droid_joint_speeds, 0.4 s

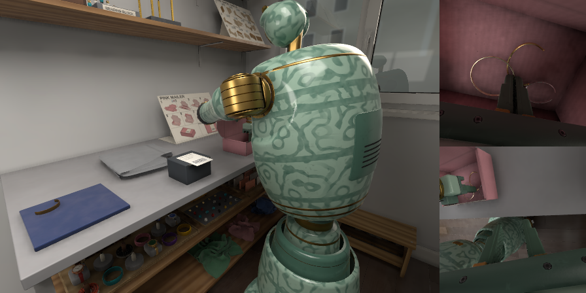R joints 128 101 -94 124 150 -109 48, 375 -382 188, 14 41 -90, 26 -89 -36, 30. L joints 89 -11 -86 80 111 -115 140, 430 -134 18, 0 0 -100, 21 -98 0, 2. Torso joints 201. Base. Camera -297 627 338, 76 -58 -30, -61 -79 -2

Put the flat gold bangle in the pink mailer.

[0.00, 0.00, 0.00, 0.00, 0.00, 0.00, 0.00, 0.72, 0.00, 0.01, 0.00, 0.01, 0.00, 0.00, 0.00, 0.78, 0.000, 0.000, 0.000, 0.000]
